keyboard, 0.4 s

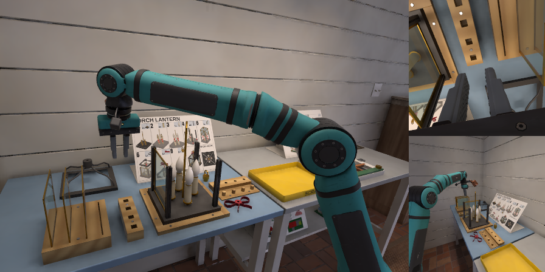R -238 298 675, -5 99 10, -89 0 -45, 22. Base. Camera 555, 2 31 95, 100 -7 0

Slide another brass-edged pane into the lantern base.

> a73 f17 s37 k4 l2
